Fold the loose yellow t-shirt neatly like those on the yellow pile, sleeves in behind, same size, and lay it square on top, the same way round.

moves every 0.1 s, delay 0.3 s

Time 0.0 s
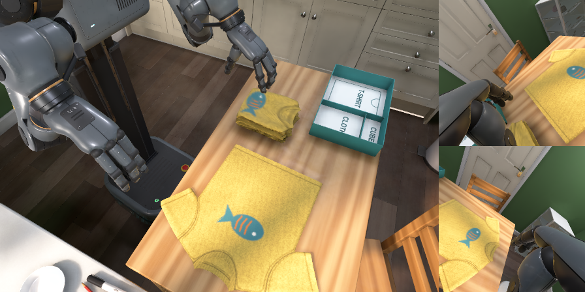C553 R450608324500600501583501444096t517487622i529606624m506607625r482607621e387632363 L516621399500600501417499555096t517513622i529394623m506393625r482393621e478632477

hold
B505500500
B518500500
B534500500
B543500500
B544500500
B537500500
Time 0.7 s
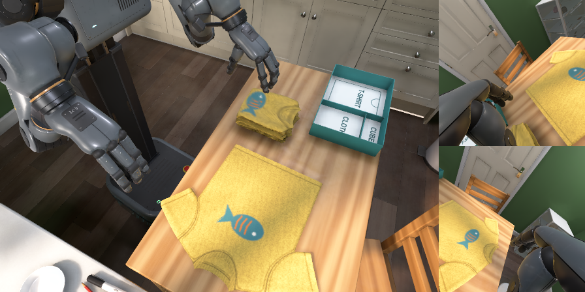C553 R453607322500600500583500444096t517487622i529606624m506607625r482607621e389632361 L518620397500600500417500555096t517513622i529394623m506393625r482393621e481632476

B521500500
hold
hold
hold
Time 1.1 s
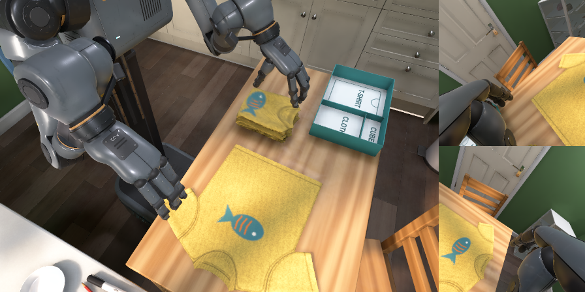C553 R470609310499600501583501444096t517487622i529606623m506607625r482607621e404632351 L536622386499600501417498555096t517513622i529394623m506393625r482393621e496632466

hold
hold
hold
hold
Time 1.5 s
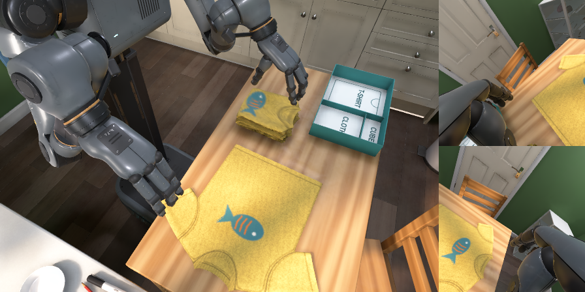C553 R468607312500600500583500444096t517487622i529606623m506607625r482607621e405632350 L533620387500600500417500555096t517513622i529394623m506393625r482393621e497632465

hold
hold
hold
R507508496t500505501i499495501m500494500r500495500 L504507496t500495501i499505501m500506500r501506500
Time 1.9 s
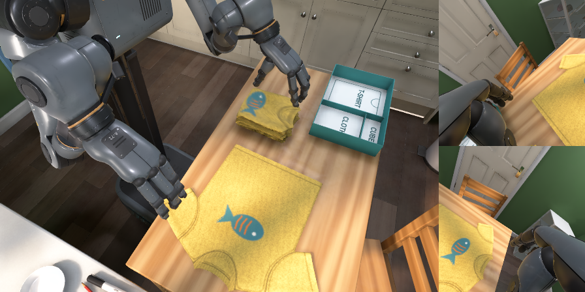C553 R469608311500600501583501444096t517487622i529606623m506607625r482607621e405632350 L534621387500600501417499555096t517513622i529394623m506393625r482393621e497632465

R513515494t500511502i499489501m500489500r501489500 L506512492t500489502i499511501m500511500r501511500
R517520493500499500500i499488501m500488500r501488500 L507516490i499512501m500512500r501512500
R519523492t500512500i499488500m500488500r501489500 L509518489500499500500t500488500i499512500m500512500r501512500
R521526490t500511500i499488500m500488500r501488500 L510521487t500489500i499512500m500512500r501512500
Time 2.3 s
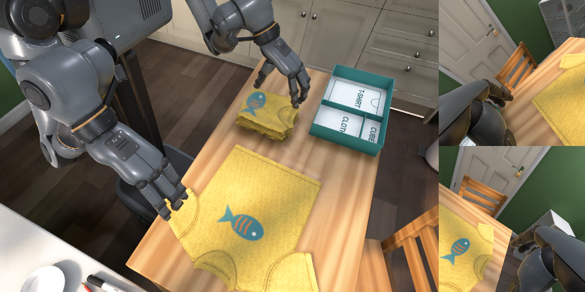C553 R471610310500600501583501444096t517490623i529603624m506604625r482604621e405632351 L535623386499600501417499555096t517510623i529397624m506396625r482397621e497632465

R523528489t500510500i499490500m500489500r501489500 L511522485t500490500i499510500m500511500r501511500
R525530488499499499500i500495500m500495500r500495500 L512523485499499499500t500495500i500505500m500505500r500505500
R526531488499498499500t500504500i500497500m500496500r500496500 L512524485t500496500i500503500m500504500r500503500
R527532488t500499500i500499500m500499500 L512526484t500501500i500501500m500501500e506497499
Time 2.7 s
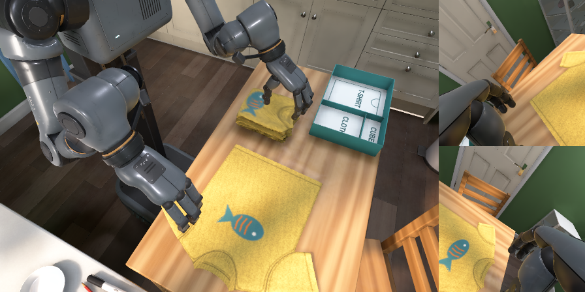C553 R479621307499600501583501445066t517505624i527586625m506588625r484588621e404633352 L540631380499600501416499554066t517495624i527414625m506412625r484412621e497632465

R528533487t500505500i500496500m500498500 L512527483t500495500i500504500m500502500e509496498
R529534487500499500500t500501500i500499500 L513527483500499500500t500499500i500501500r500501500e510495498
R529533487t500503500i500498500 L513526483t500497500i500502500e509494496
R527533487499499499500t500500499i500502500 L512526483499499500500i500498500e506495494
